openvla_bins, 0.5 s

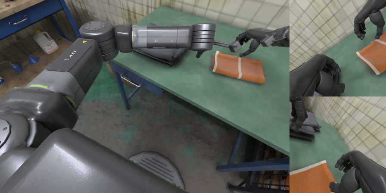R 447 -222 595, -3 31 95, -25 -92 29, 40, tips 15 19 124, 21 74 126, 4 74 125, -12 75 121, -28 77 109. L 251 -205 576, 15 29 95, -39 90 -21, 30, tips 15 -25 124, 21 -70 125, 4 -71 125, -13 -73 122, -27 -75 110. Base. Head 26 54. Camera 1324, -4 -52 -85

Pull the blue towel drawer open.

128 128 128 128 128 128 107 128 128 128 128 128 128 128 128 128 128 128 128 128 128 128 80 154 103 139 137 131 95 128 137 130 128 123 129 128 125 129 128 128 128 128 128 128 128 128 128 128 128
